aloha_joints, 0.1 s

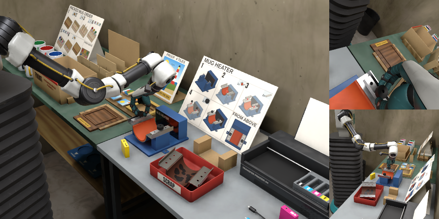R joints 33 32 66 65 -109 -98, 452 -390 110, 0 0 -100, -9 100 0, 20, tips 15 30 123, 23 65 124, 6 64 124, -10 40 63, -21 39 57. Torso joints 440. Base. Camera -769 -1297 952, 74 48 -48, 54 -84 0
[0.568, 0.563, 1.145, 1.128, -1.909, -1.708, 0.21, 0.015, 0.030, 0.123, 0.023, 0.065, 0.124, 0.006, 0.064, 0.124, -0.010, 0.040, 0.063, -0.021, 0.039, 0.057, 0.440, 0.000, 0.000, 0.000]

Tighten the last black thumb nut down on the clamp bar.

[0.552, 0.569, 1.173, 1.142, -1.896, -1.662, 0.06, 0.017, 0.047, 0.118, 0.022, 0.057, 0.122, 0.006, 0.058, 0.122, -0.010, 0.040, 0.061, -0.020, 0.040, 0.055, 0.440, 0.000, 0.000, 0.000]
